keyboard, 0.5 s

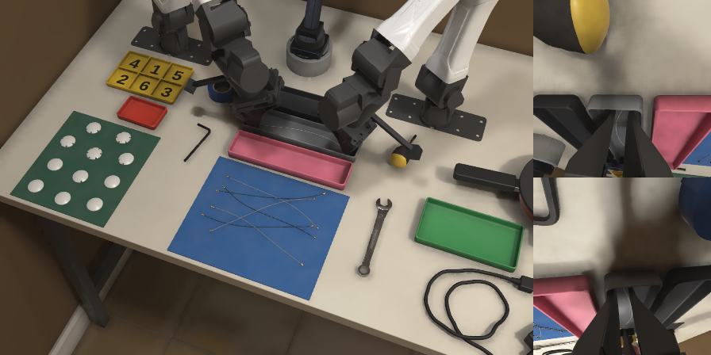R -37 994 873, 44 90 -5, 16 -3 99, 15. L 153 994 801, -28 92 28, -64 4 -77, 16. Camera 1012, -1 81 59, 100 1 0

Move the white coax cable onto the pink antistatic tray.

R> d2 s3 k1 x15
